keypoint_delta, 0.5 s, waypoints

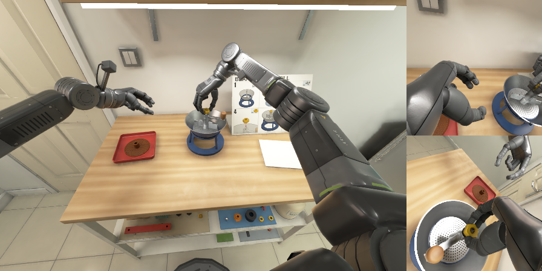R 17 354 547, -1 100 1, -94 -1 -33, 22, tips 15 29 124, 24 66 125, 6 67 125, -10 43 56, -22 41 51. L -198 310 490, 69 71 18, 25 0 -97, 44, tips 15 -17 124, 24 -76 125, 7 -76 125, -10 -40 66, -22 -39 60. Base. Head -20 41. Camera 553, 1 68 73, 100 -1 0

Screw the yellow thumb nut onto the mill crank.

R500500500488501478515501520t503519494i499491498m500491497r500499500l500500500 L500500500499499504502499495t500500500i500500500m500500500r500500500l500500500 B500500500
